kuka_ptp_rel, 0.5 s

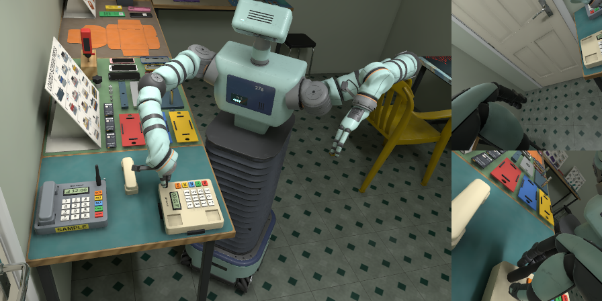R joints 103 30 -97 55 -107 138 -26, 524 -120 64, 0 2 -100, -96 -28 -1, 21, tips 12 22 104, 20 57 106, 5 56 105. L joints 62 134 -31 123 144 -69 31, 378 361 312, 0 0 -100, -98 19 0, 81, tips 13 10 103, 18 -89 104, 3 -90 105. Torso joints 207. Base. Camera 1342 328 933, -75 -24 -61, -38 92 11

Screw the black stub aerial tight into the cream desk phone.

R: PTP_REL {A1 8.14, A2 1.36, A3 -7.48, A4 22.42, A5 -12.41, A6 -12.58, A7 -28.47}
R: GRIP(13.5)
R: SET_thumb({thumb_x 0.3, thumb_y 4.8, thumb_z 0.6})
R: SET_index({index_x 0.0, index_y -6.6, index_z -0.2})
L: PTP_REL {A1 -0.15, A2 -0.10, A3 0.11, A4 0.02, A5 -0.13, A6 0.03, A7 0.11}
